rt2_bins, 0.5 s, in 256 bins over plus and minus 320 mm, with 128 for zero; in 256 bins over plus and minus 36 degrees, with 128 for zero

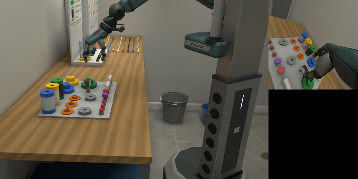R 143 724 182, 1 0 -100, 13 99 0, 43, tips 15 7 124, 15 87 126, 6 44 74. Base. Camera -986 1209 518, 79 -49 -37, -52 -85 3

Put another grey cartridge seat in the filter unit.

0 127 128 128 128 128 128 140 128 128 128 128 128 128 128 128 128 159 130 162
